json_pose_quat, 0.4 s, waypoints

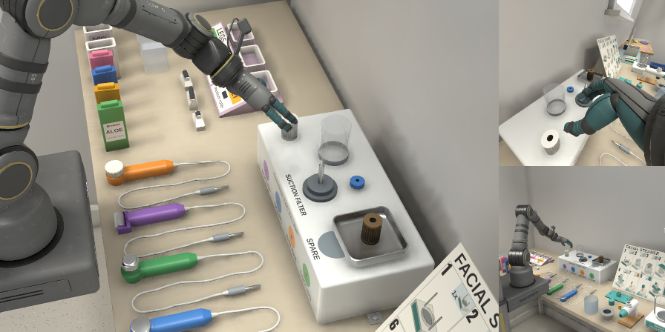R 549 111 106, 62 12 -78, 19 -98 0, 51, tips 13 8 104, 18 71 105, 3 71 105. Base. Camera 248 -866 960, 17 70 -70, 97 -25 -1
{"arm": {"position": [0.549, 0.111, 0.106], "rotation": [0.033, -0.938, -0.091, -0.332], "gripper": 0.051, "thumb": [0.013, 0.008, 0.104], "index": [0.018, 0.071, 0.105], "middle": [0.003, 0.071, 0.105]}, "base": [0.000, 0.000, 0.000]}

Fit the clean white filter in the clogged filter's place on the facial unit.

{"arm": {"position": [0.540, 0.148, 0.082], "rotation": [0.043, -0.935, -0.122, -0.330], "thumb": [0.012, 0.008, 0.104], "index": [0.018, 0.070, 0.105], "middle": [0.003, 0.070, 0.105]}}
